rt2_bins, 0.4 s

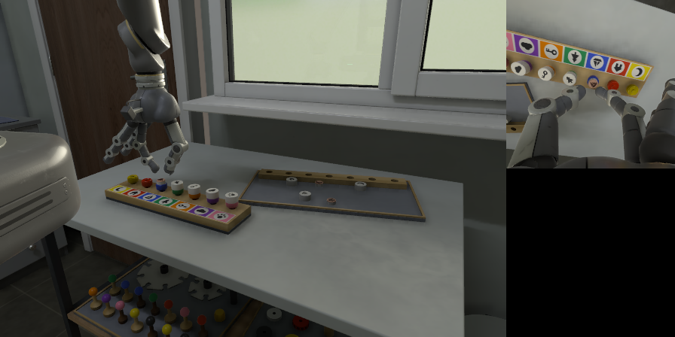R 536 57 92, 0 0 -100, 6 100 0, 16, tips 0 -21 176, 30 124 157, 0 18 178, -30 125 157. Base. Camera -116 -360 351, 90 27 -35, 28 -96 -2

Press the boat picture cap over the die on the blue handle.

0 141 62 127 128 128 128 228 128 128 128 128 128 128 128 128 128 128 128 128 128 128 128
